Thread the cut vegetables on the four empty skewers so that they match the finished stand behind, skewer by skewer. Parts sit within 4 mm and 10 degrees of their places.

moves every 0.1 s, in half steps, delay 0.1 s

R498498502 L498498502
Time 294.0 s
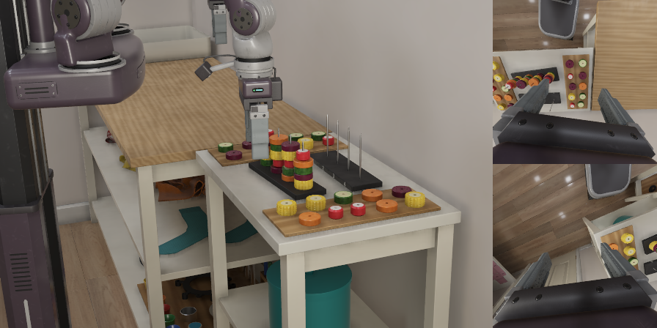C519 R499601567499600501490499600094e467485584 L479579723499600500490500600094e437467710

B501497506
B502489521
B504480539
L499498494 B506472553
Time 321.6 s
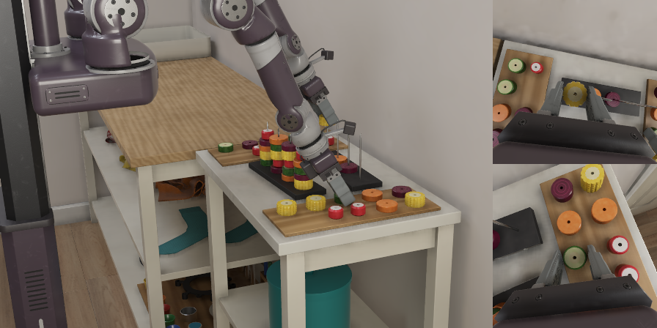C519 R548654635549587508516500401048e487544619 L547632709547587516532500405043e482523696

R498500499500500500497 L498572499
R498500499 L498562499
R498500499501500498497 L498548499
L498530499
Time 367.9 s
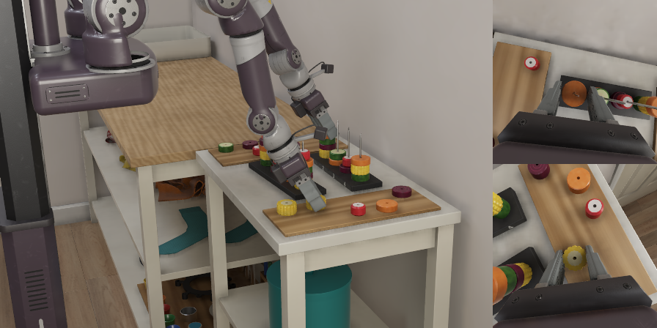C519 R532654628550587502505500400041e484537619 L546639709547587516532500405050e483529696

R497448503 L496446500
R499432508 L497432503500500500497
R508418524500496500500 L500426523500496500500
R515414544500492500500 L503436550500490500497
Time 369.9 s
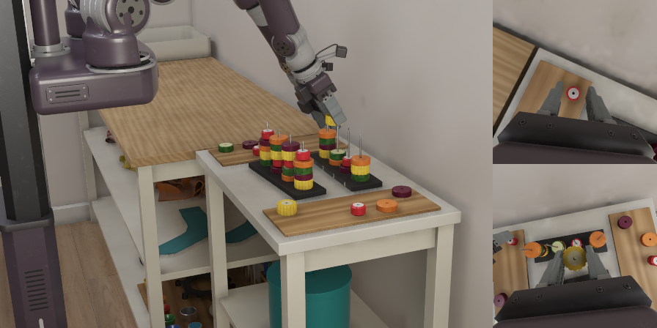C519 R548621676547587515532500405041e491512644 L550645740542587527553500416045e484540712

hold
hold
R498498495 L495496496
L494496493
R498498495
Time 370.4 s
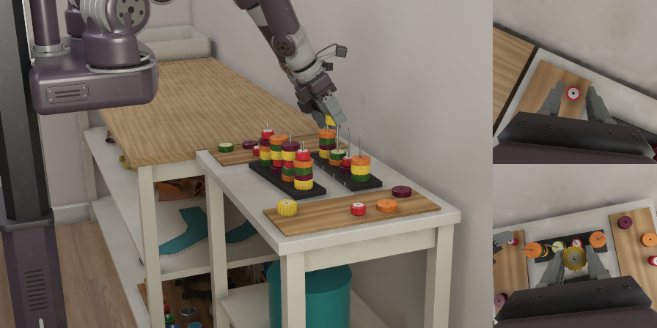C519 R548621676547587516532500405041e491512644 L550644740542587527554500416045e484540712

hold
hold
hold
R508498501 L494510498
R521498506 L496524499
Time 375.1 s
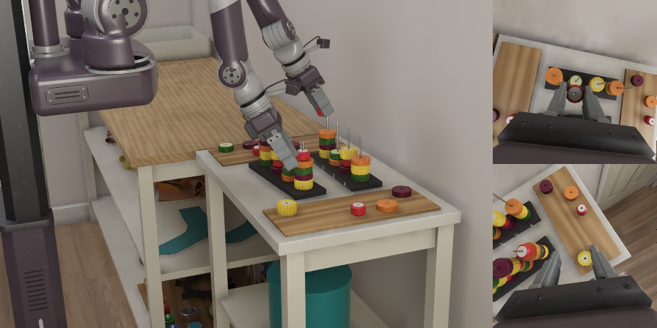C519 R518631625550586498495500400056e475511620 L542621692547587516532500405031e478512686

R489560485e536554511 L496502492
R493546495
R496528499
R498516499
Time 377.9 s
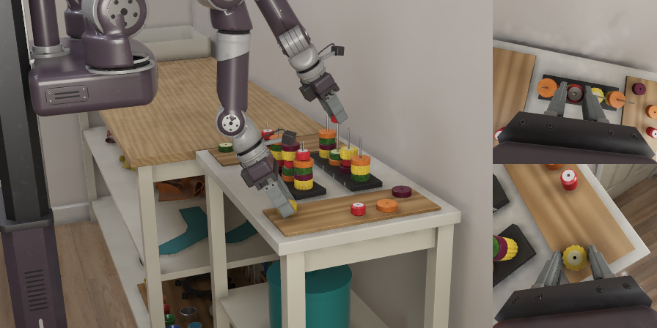C519 R516654622550587497494500400050e484535623 L551626694547587516532500405031e483519686

L497548501
R500500500500500500497 L497560501
L497556501
R500500500501500498497 L498548499
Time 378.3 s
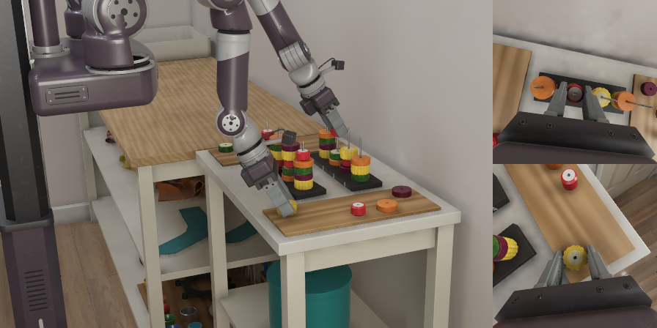C519 R516654622549587497494500400044e484535623 L551636694547587516532500405031e485528686

L498534499
R500500500500500500497 L498520499
L498508499
L498504499501500498505
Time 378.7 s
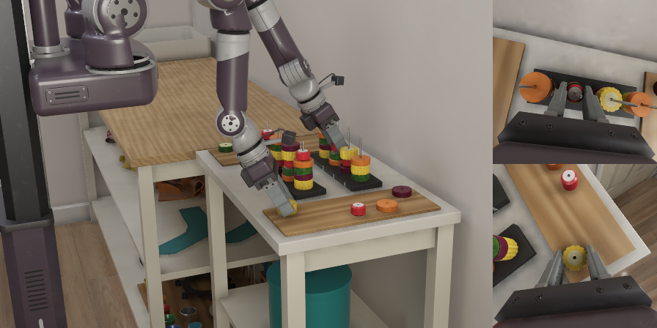C519 R516654622550587497494500400043e484535623 L551644694547587516532500405031e485536686

hold
hold
hold
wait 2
R500486500 L492486499
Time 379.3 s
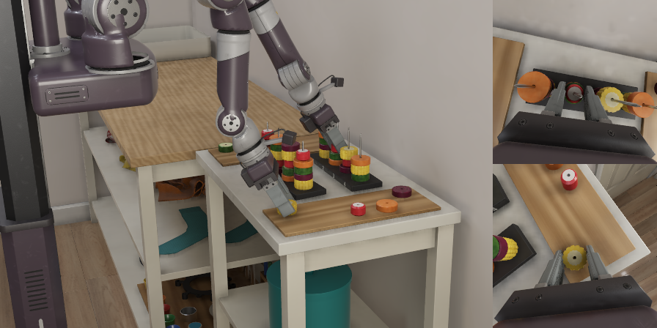C519 R516654622549587497494500400042e484535623 L551645694548586516532500405036e485537686

R500470500 L484472496
R497446501 L475454493
R497426503500498500500 L462444494500500500508
R501408515500496500500 L440452512500498500500
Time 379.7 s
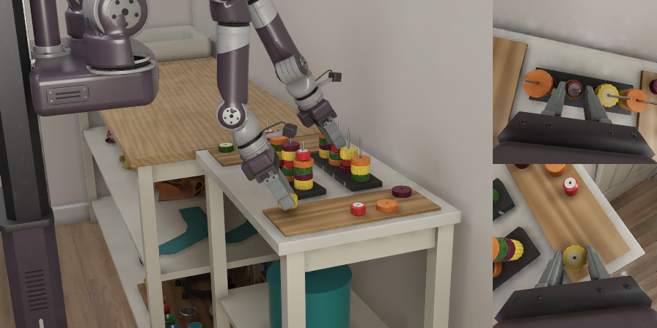C519 R516649622550587497494500400042e483529622 L549640693548586516532500405036e483531686

R508400529500494500500 L421470534499492502500
R519404552500488500500 L409492554499486502500
R526418572500484500500 L409506562500482500500
R533438589500480500500e493468514 L409516566502478501500e462496528
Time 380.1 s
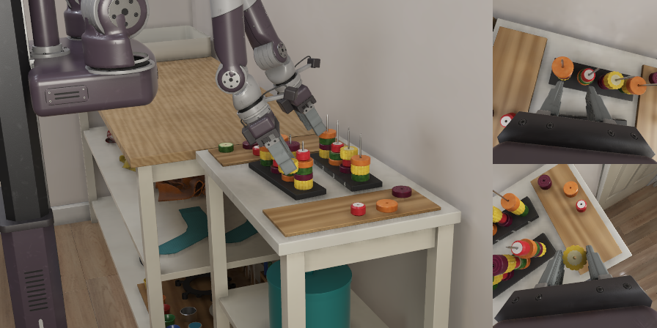C519 R518629628550587500499500400042e478511622 L535633699547586518537500407044e474522689

R538454599500478500500 L411518567501476503500
R540468605500476500500 L412520565499478502500
R539478606500476500500 L414520564500482500500
R538488608501476498500 L423522557502488501500
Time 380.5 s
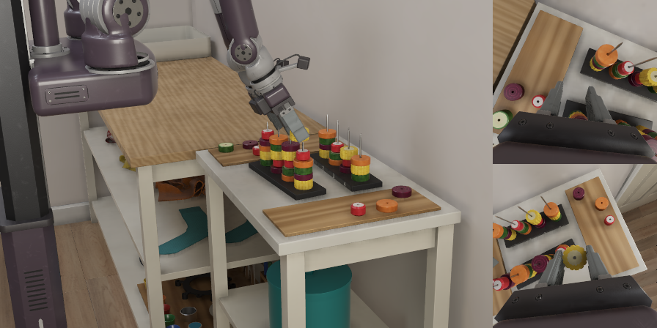C519 R526620647549587506514500401042e477504629 L517636712543587525550500414044e465522695

R538494608503478499500 L433524548502492501500
R539500606502482501500 L451524535
R540504605502488501500 L466522523
R535508594501492498500 L482516513
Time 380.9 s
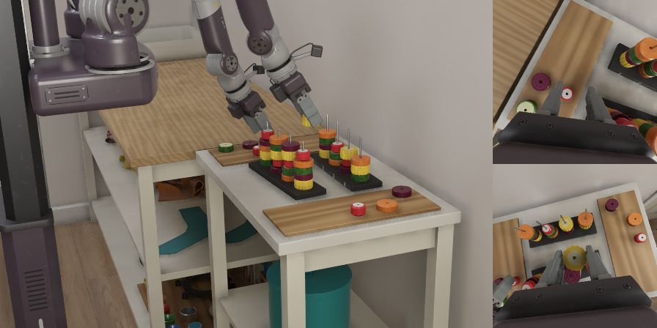C519 R534619669547587514528500404042e483506640 L504641722542587528556500417044e458526701

R530508580 L490512503
R523506560 L496506499
R517504545
R511502528
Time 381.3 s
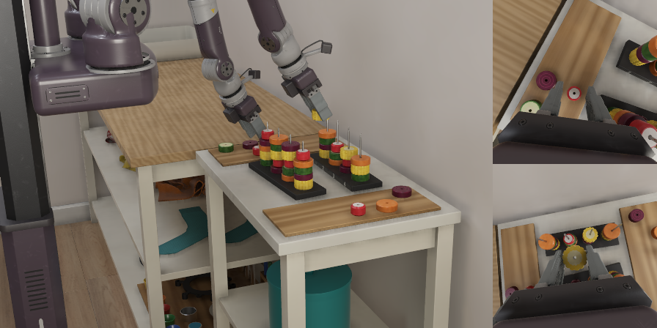C519 R541621686547587515532499405042e487512651 L502645724541587528556500417044e457528702

R507500515
hold
R500498500
hold
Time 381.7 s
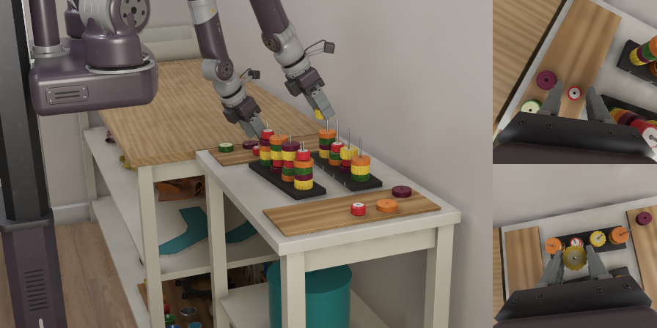C519 R543621691547587515532499405042e487514653 L501645724541587528556500417044e457528702

hold
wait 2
R498498495 L501498496
R498498493
L499496497
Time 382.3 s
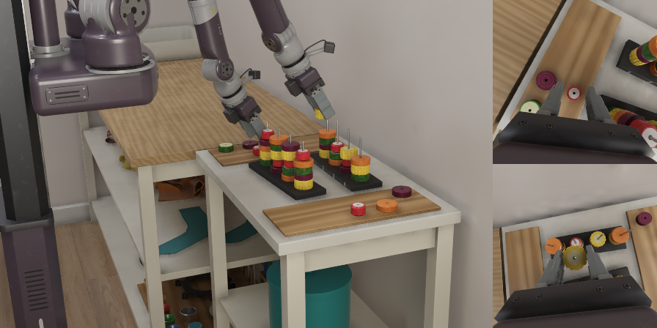C519 R543621691548587515532499405042e487514653 L502645724541587528556500417044e457528702

hold
hold
R508498501 L499512497
R521498506 L499524497
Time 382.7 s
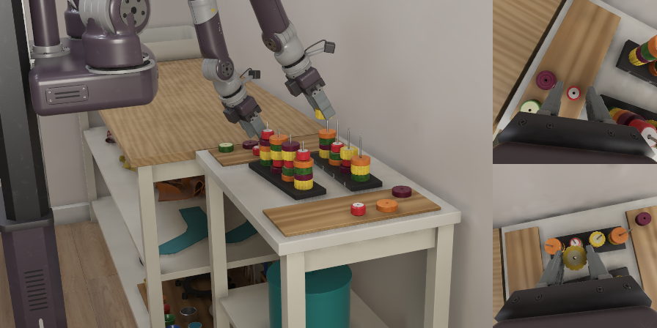C519 R543621690547587515532499405042e487514653 L502644724542587528556500417044e457528702

R533500510 L499534497
R536502511 L499534497
R531506509 L499528497
R519508505 L499520497
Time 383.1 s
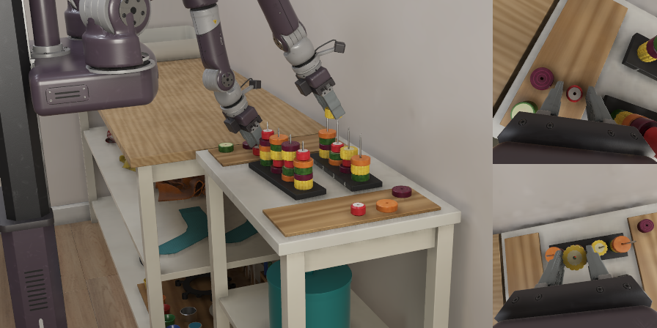C519 R550622693547587515532499405042e490517653 L502652724541587528556500417044e459534702

R508508501 L497512497
R501510498 L497504497500500500497
R499514497
R497520497 L498498499500500500497
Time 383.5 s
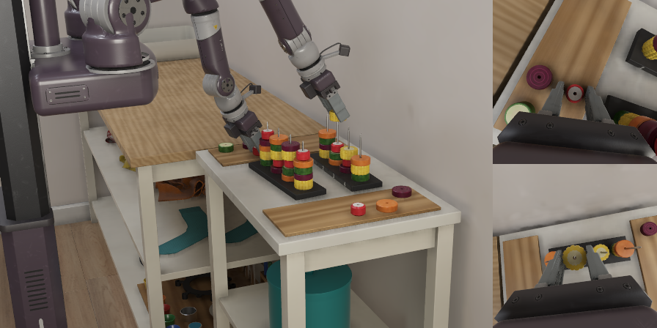C519 R552624693547587515532499405042e492520653 L502654723541587528556500417041e459537702

R499530497
R499538497 L498500499500500500497
R499546497
R497548497 L499498497500500500497
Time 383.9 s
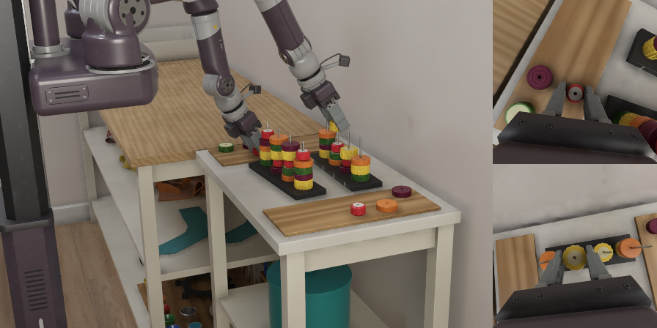C519 R552631693547587515532499405042e493526654 L502654723541587528556500417035e459537702

R497540497
R498526499 L501498498500500500497
R498510499
R497504497500500500506
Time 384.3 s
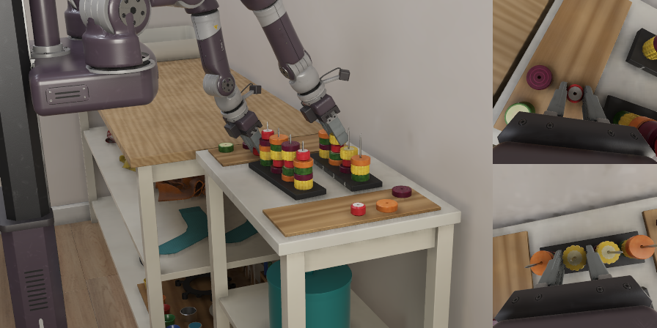C519 R552639693547587515532499405042e493534655 L502654723541587528556500417031e459537702

hold
hold
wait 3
R499484497 L498486499
R499468497 L499472497
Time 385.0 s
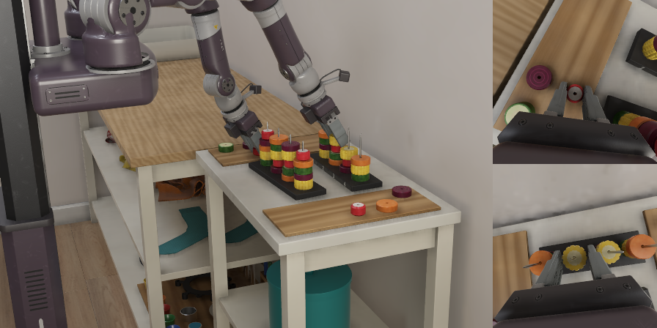C519 R552640693547587515532499405048e493534655 L502654723541587528556500417031e459537702

R498444495 L510456491
R500428489502500501507 L525446484
R514418469502502501500 L545440476500504500500
R527422444500506500500 L561438467500510500500
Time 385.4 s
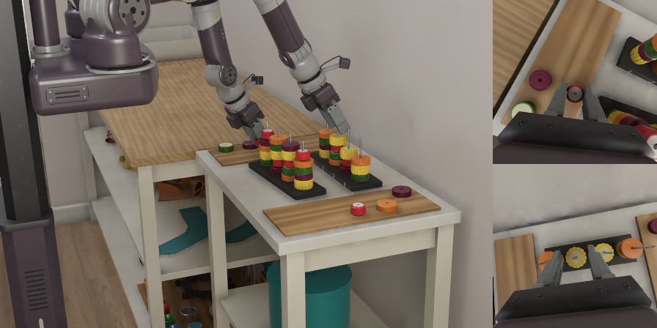C519 R552630693547587516532500405050e493525654 L504646722541587528556500417031e459530701

R541450419498510499500 L572440463500518500500
R551482404500514500500 L575442460500526500500
R555510399500518500500 L575444460500528500500
R552526400500520500500 L574444462500526500500
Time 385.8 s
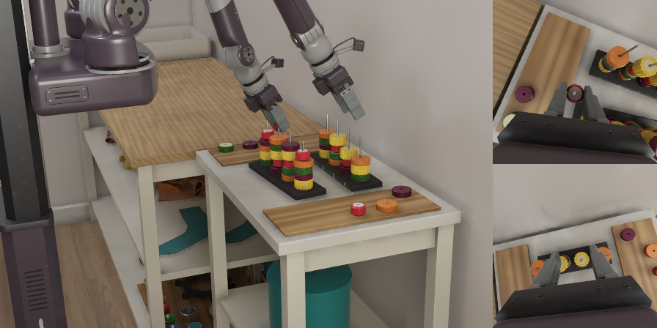C519 R560619679548587513526500403055e497515645 L518635715544587523546500411031e464521697

R551536404498520499500 L566450467500520500500
R550542406498518499500 L555458472498512499500
R551546410500516500500 L541468477
R547552413500512500500 L530476481
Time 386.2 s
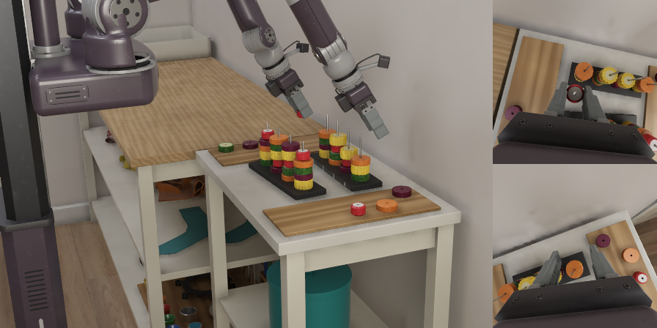C519 R572626659549587506513500401055e504521635 L532625708547587516533500405031e470514695

R540554427499508497500 L519484490501500498500
R530554443499504497500 L510490495
R518548464 L503494497
R509538482
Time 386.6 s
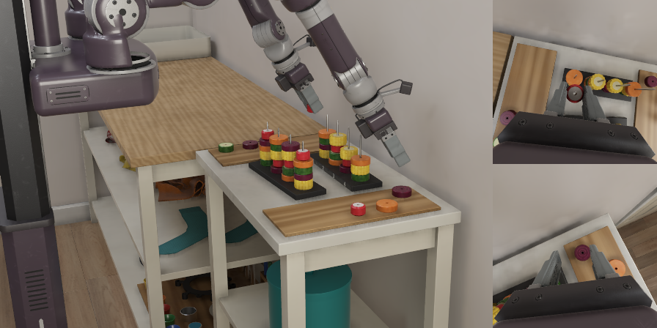C519 R580638644549587503506500400055e511532627 L537621706547587516532500405031e473512694

R502526494 L497498501
R498516499
hold
R497500501
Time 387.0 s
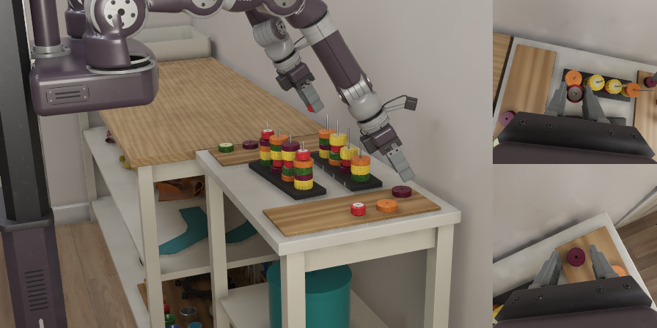C519 R582644641550587503506500400055e512539626 L538621706548587516532500405031e473512694

hold
hold
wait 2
R494498500 L496498500
R491498501 L495498502
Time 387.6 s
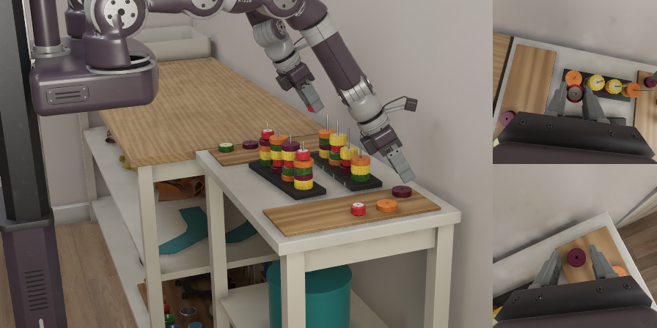C519 R582645642550587503506500400055e512540626 L538621706548587516532500405031e473512694

R493496502
hold
hold
hold
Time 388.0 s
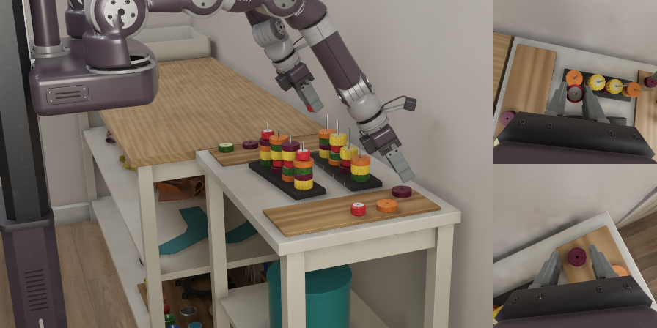C519 R582644642550587503506500400055e512539626 L537621706548587516532500405031e473512694

R494510498 L509498504
R494524500 L521498508
R496536500 L530502511
R497536501 L536504513
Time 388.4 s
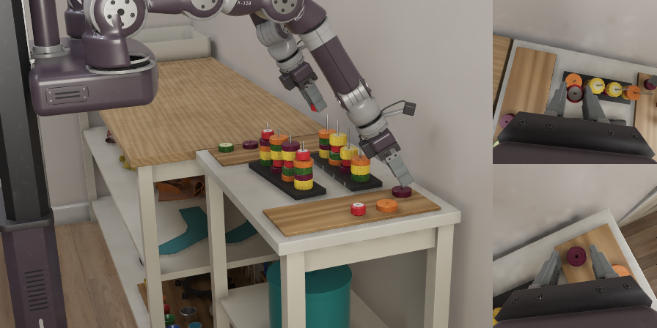C519 R581648642550587503506500400055e512542626 L540621707547587516532500405031e475512694

R496530499 L528506511
R496520499 L517508506
R496510499 L506510502
R494504498500500500497 L499510502
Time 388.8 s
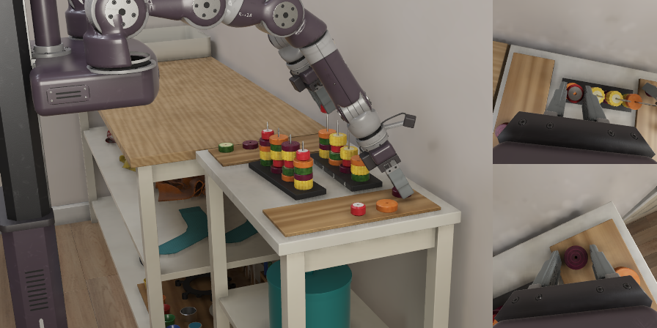C519 R582654642550587503506500400055e511549626 L546623709547587516532500405031e479514696

L496514500
R496498500500500500497 L497518501
R496498500 L498526499
R496498500501500498497 L498528499
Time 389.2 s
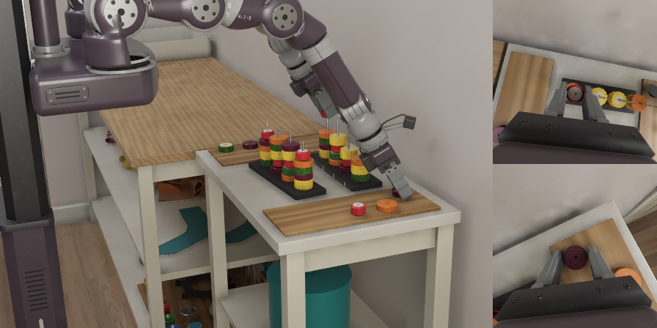C519 R581655642549587503506500400050e511550626 L546627709547587516532500405031e480518696

L496532499
R494498498500500500497 L496532500
R494498498 L496528500
R494498498500500500497 L498518499
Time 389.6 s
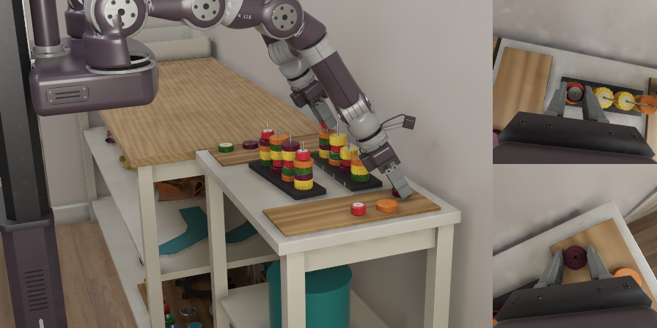C519 R581655642550587503506500400043e511550626 L546634709547587516532500405031e481524696

L498508499
L498502499500500500505
hold
hold
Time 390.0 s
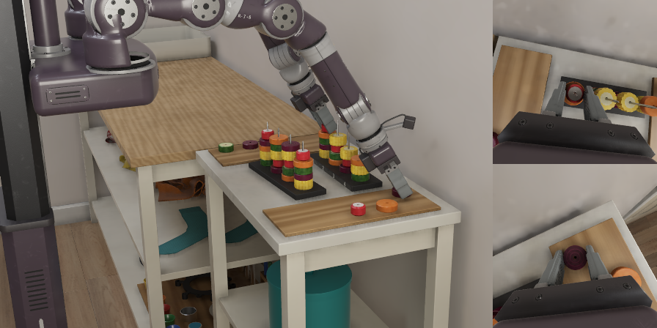C519 R581655642550587503506500400042e511550626 L547636709547587516532500405036e481527696

hold
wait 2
R496486500 L490486498
R496472500 L480472497
R488452504 L468456494
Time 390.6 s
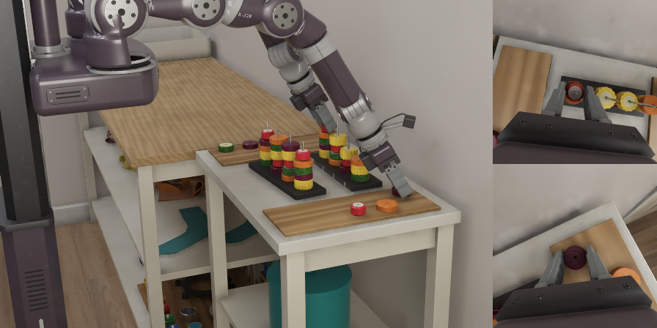C519 R582653642550587503506500400042e511549626 L546634709547587516532500405036e481526696

R478438509 L452450497500500500518
R465422519500496500500 L427462513500494500500
R452418525500490500500 L403484530500486500500
R443416532500482500500e473408509 L393504541500476500500e448488513
